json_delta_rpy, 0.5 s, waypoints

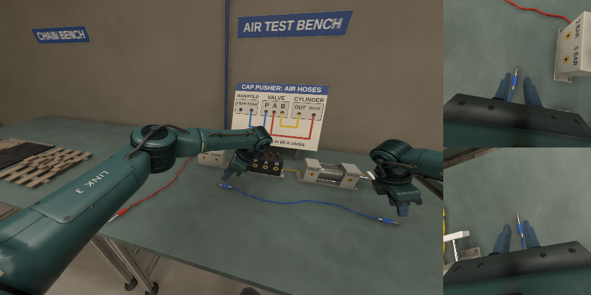R 494 -479 74, -7 -50 -86, -99 14 0, 27. L 558 67 75, 8 50 -86, 99 -14 1, 27. Base. Camera 118 14 472, 84 14 -52, 16 -99 0

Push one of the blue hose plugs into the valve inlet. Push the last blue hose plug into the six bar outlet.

{"right": {"position": {"x": -0.5, "y": 6.9, "z": -47.6}, "rotation": {"roll": 0.0, "pitch": 0.1, "yaw": 1.1}}, "left": {"position": {"x": -0.4, "y": -6.9, "z": -47.3}, "rotation": {"roll": 0.0, "pitch": 0.3, "yaw": 0.9}}, "base": {"forward": -0.2, "left": -0.1, "turn_left": 0.0}}
